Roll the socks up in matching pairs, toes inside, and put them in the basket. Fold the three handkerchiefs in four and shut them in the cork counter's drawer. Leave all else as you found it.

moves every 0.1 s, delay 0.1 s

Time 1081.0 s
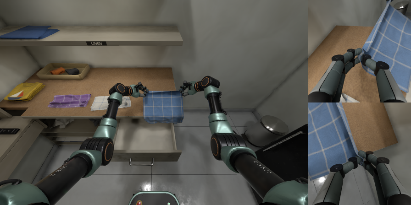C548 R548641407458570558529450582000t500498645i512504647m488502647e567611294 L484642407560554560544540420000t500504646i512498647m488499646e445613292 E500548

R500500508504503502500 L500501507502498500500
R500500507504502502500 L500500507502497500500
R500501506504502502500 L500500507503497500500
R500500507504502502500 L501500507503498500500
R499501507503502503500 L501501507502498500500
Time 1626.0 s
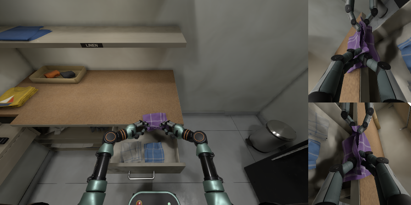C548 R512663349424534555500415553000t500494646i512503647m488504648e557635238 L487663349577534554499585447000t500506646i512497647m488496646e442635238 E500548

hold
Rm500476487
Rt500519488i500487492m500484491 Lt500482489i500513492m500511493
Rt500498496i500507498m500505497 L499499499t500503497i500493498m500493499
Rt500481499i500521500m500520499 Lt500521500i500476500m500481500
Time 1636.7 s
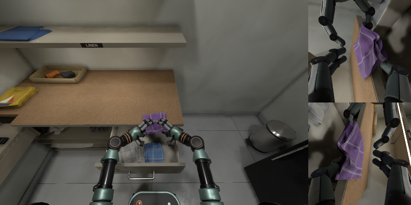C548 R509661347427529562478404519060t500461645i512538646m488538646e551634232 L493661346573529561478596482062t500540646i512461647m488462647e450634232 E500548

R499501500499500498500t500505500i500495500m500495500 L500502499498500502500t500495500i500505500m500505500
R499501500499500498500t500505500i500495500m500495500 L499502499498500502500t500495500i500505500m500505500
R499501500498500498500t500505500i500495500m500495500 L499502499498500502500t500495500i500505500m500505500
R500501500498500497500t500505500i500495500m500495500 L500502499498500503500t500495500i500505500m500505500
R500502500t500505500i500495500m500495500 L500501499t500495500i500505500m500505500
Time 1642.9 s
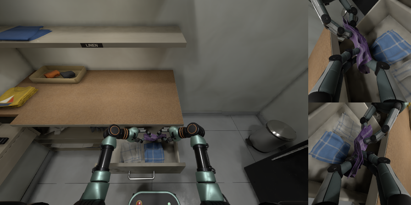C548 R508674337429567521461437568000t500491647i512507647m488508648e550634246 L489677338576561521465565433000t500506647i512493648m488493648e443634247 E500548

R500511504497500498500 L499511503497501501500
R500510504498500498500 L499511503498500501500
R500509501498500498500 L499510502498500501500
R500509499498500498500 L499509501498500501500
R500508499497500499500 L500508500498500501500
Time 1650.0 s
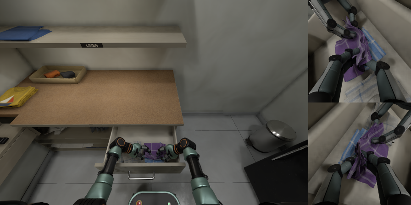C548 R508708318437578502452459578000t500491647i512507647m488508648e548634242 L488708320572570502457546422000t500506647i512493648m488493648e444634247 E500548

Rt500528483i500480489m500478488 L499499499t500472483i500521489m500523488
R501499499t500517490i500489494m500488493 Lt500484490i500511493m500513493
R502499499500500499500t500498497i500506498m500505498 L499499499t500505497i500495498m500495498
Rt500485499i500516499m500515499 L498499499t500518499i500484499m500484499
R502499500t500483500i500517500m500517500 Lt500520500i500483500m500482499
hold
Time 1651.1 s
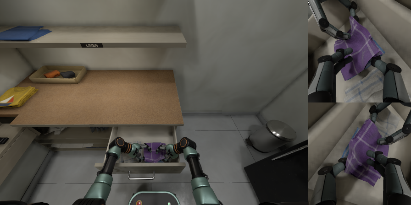C548 R509707318438579502451460578033t500475646i512524646m488524646e548634242 L487707320572570502457546422033t500525646i512476646m488476646e443634247 E500548

R505499500498502498500 L496498499500500501500
R505498500498502497500 L495499499500500502500
R505498500498502497500 L495500499
R505499499497502497500 L495499499500500502500
R505499500497503497500 L494499499
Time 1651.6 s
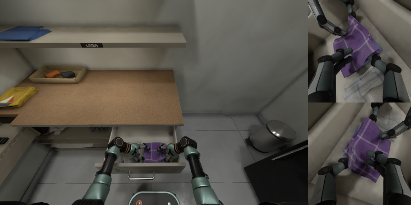C548 R512707318442582500452466581032t500475646i512524646m488524646e548634242 L485707320570571502456545422033t500525645i512476646m488476646e442634246 E500548

R505498500498502497500 L495499500500500502500
R505498499498502497500 L495499500
R505499499498502497500 L495498500500500501500
R505499500498502497500 L495498499500500502500
R505499500497502497500 L495499499
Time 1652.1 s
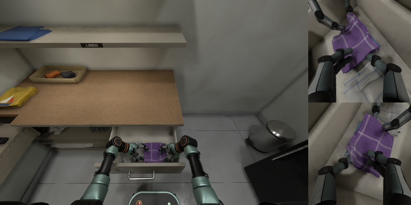C548 R515707318447585499454472584032t500475646i512524646m488524646e548634242 L482707320568573502455544422033t500525645i512476646m488476646e441634246 E500548

R505499500497503497500 L495499499500500502500
R506499499497503497500 L494498500
R506498499497503497500 L494498500500500502500
R506498499497503497500 L494498500501500502500
R505498499497503497500 L494498499501500502500
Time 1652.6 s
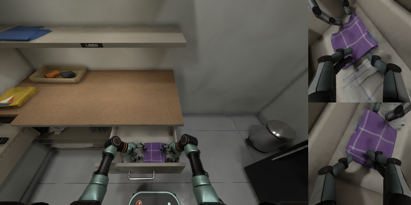C548 R518707318451587497457479588032t500475646i512524646m488524646e548634243 L479707321565576502453542422033t500525645i512476646m488476646e440634245 E500548

R506498499497503496500 L494498499
R506498500497503496500 L494498500500499502500
R505498500497503496500 L494498500500499502500
R505499499497503497500 L495499500501500502500
R505499499497503497500 L495499499501500502500
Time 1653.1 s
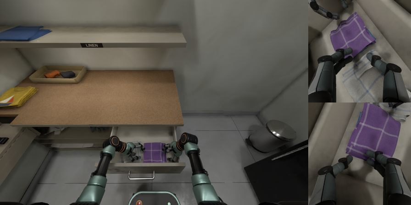C548 R521706318457590495461487591032t500475646i512524646m488524646e548634244 L476706321563578503452541422033t500525645i512476646m488476646e439635244 E500548

R506498499497503496500 L494497500
R505495500498502497500 L496494500500500501500
R504492500499501499500 L497492500
R504491501499501500500 L498491500500499501500
R504491500499501499500 L499491501501499500500
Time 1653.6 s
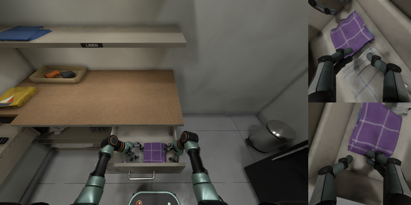C548 R523704318460591493464491593032t500475646i512524646m488524646e548634244 L474704321562579503452541422033t500525645i512476646m488476646e438635243 E500548

R504491500499501499500 L499491501
R503491500 L498491500
R503491500499501500500 L498490500
R504490501499501499500 L498490501501500500500
R503487502501500500500 L499488501501499500500
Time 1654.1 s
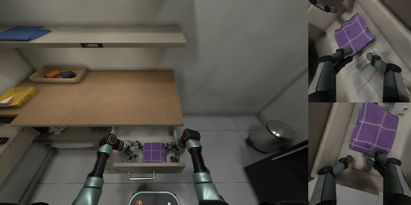C548 R525699319461592492466494594032t500475646i512524646m488524646e549634245 L473699322561579505452542423033t500525645i512476646m488476646e437635242 E500548

R502484502503499501500 L499485501501499499500
R502483502505499502500 L499483501501499499500
R502483502505500502500 L499483501502499499500
R501483502505500502500 L499483502502499499500
R501483502505499502500 L499483502502499498500
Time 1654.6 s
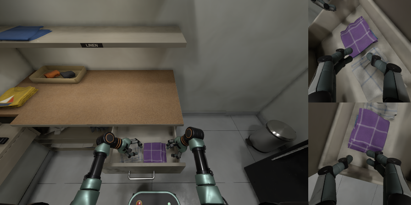C548 R526692320459591498465487593032t500475646i512524646m488524646e550634242 L472692323562578508455544423033t500525645i512476646m488476646e436635240 E500548

R501483503505499502500 L499482502
R501482503505500502500 L499482501501499499500
R501480502505500503500 L499480502502498499500
R502477502505499503500 L499478501502498498500
R501476503506499503500 L499476502502499498500
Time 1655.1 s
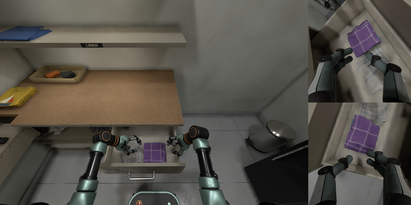C548 R527682322455589506465477591032t500475646i512524646m488524646e551634239 L471682324564576511458547423033t500525645i512476646m488476646e434635238 E500548

R501476503506499503500 L499475502502499499500
R501476503506499504500 L499475503502498499500
R501476503506499504500 L499476502502498499500
R502476503506499503500 L499476502502499499500
R501478502505499503500 L499478501501499499500
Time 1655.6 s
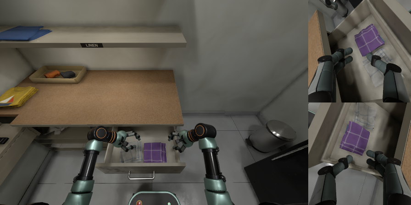C548 R527670324450585514465465587032t500475646i512524646m488524646e555635238 L471670326565574516461551423033t500525645i512476646m488476646e431634237 E500548

R500485501 L499485501501499499500
R500494500501500501500
hold
hold
R505494499501501500500t500496500i500505500m500504500 L499495487504500502500
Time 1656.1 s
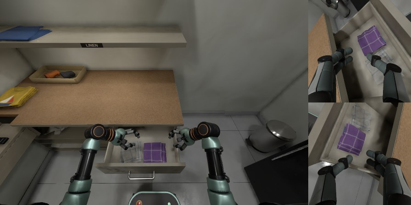C548 R527665325448584517466461585032t500475646i512524646m488524646e557635238 L471665326566573517462552423033t500525645i512476646m488476646e429634238 E500548

R509489498502502500500t500487500i500513500m500513500 L498491474508500504500t500496499i500502500m500503500
R511486497503502500500t500487500i500513500m500513500 L498489466510500505500t500499500m500501500
R511486497503502499500 L498489466510500505500t500497500m500502500
R511487499503502499500 L498489468510499504500t500501500m500500501
R510488499502502500500 L497491470510500504500m500500501
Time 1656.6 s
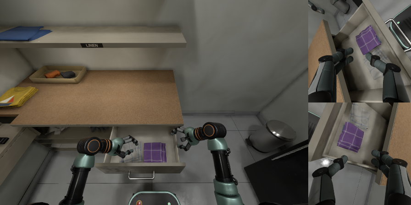C548 R532659325449583522468458585058t500462646i512537646m488537646e563635237 L469661313560575528458560431029t500523645i512477646m488477646e428632222 E500548

R511489499502502500500 L498496471509500504500t500501500m500499500
R511491499502502500500 L499500472508500504500m500500499
R511492498502502500500 L499503473507500504500
R510492498502501500500 L498504474507500503500
R509492499502501500500 L498504474508500503500
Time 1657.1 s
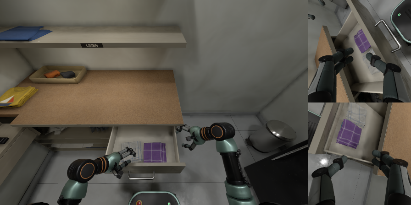C548 R538654325450582527471455584059t500461645i512537646m488538646e575633234 L468660298554573541454567442030t500524645i512477646m488477646e429621195 E500548

R510492499502502499500 L498504473508500504500
R510492498502502499500 L498503473507499504500
R511493498502501500500 L499504475507499503500
R511493499502502500500 L500512480506498500500
R511494499502502500500 L500520485505496498500
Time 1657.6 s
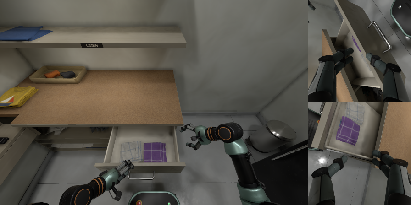C548 R543651324452582531473452584059t500461645i512537646m488538646e583630233 L467662286550571550450571450030t500524645i512477646m488477646e434609180 E500548

R511494499502502499500 L500524488504494496500
R511494499503502499500 L501525488504494496500
R512494499503502500500 L501525488504494496500
R511495498502502500500 L501524488504495497500
R509496499502502500500 L500523492504495497500
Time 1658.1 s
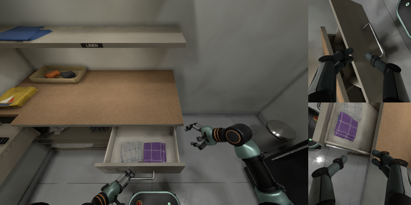C548 R549648324454581536476449582059t500461645i512537646m488538646e597624230 L467675280549563560460577451030t500524645i512477646m488477646e438603174 E500548

R506496499 L500521496504496497500
R504497499502501500500 L500519499504497498500
R504498499 L501519500503497498500
R505498499501502499500 L501518499503497498500
R505497500501502499500 L501519499504497497500
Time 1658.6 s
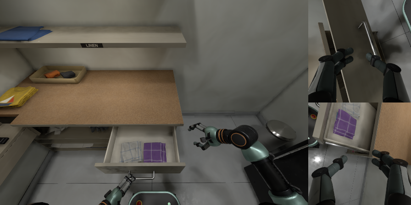C548 R552647323455580539477447582059t500461645i512537646m488538646e606618228 L468686279548557567467582454030t500524645i512477646m488477646e440604176 E500548

R504498499502501500500 L501519499504498497500
R504498499502501500500 L501519499504498498500
R505497499502501500500 L501519499503497498500
R505497500501501500500 L501518499503497498500
R504498500501501500500 L502513501
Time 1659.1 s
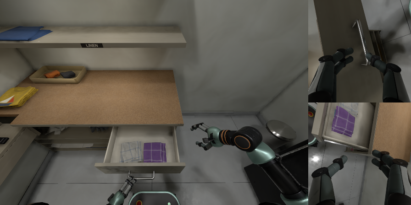C548 R555646323456579543479445581059t500461645i512537646m488538646e612612227 L468696278546550573473587458030t500524645i512477646m488477646e441609180 E500548

R502499500 L502508503
R502499500 L502506504
R502499500 L502506504
R502499500 L502505504
R501498499 L502505504
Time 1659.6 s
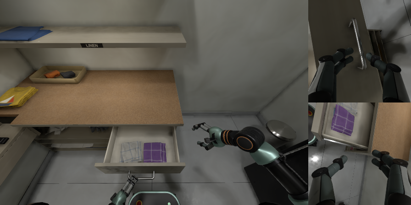C548 R557645323456579544480444580059t500461645i512537646m488538646e616608227 L470700280546549574474587459030t500524645i512477646m488477646e442612183 E500548

hold
R500499500
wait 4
L499500500
R498500500 L499500501
hold
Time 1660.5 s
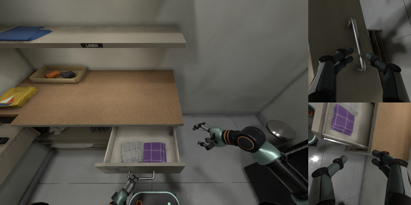C548 R557645323456579544480444580059t500461645i512537646m488538646e618606227 L470701281546549574474587459030t500524645i512477646m488477646e443614185 E500548

L500500500
hold
hold
L501501502
L502502504
L502503505
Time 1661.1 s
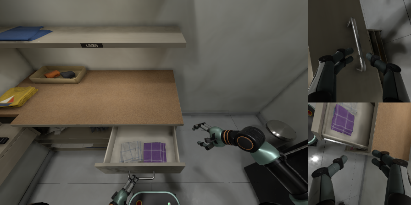C548 R557645323456579544480444580059t500461645i512537646m488538646e617607227 L470702281546549574474587459030t500524645i512477646m488477646e443614185 E500548

L502503505
L503503504
L503503504
L502503505
L502503505
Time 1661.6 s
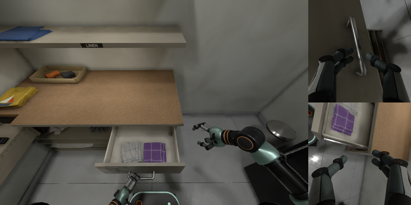C548 R557645323456579544480444580059t500461645i512537646m488538646e617607227 L472703284546549574474587459030t500524645i512477646m488477646e444616188 E500548

L502503504
L502503504
hold
L501500501
hold
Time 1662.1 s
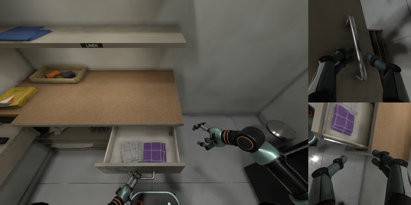C548 R557645323456579544480444580059t500461645i512537646m488538646e617607227 L473705286546549574474587459030t500524645i512477646m488477646e445618189 E500548

hold
Lt500496500i500503500m500503500
Li500504500m500504500
Lt500496500i500504500m500504500
Lt500496500i500504500m500504500
Lt500496500i500504500m500504500
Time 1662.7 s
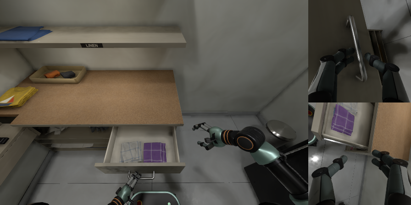C548 R557645323456579544480444580059t500461645i512537646m488538646e617607227 L473705286546549574474587459022t500520645i512481646m488481646e445617189 E500548

Lt500496500i500504500m500504500
Lt500496500i500504500m500504500
Lt500496500i500504500m500504500
Lt500496500i500499500m500504500
L499500500t500496500i500499500m500504500
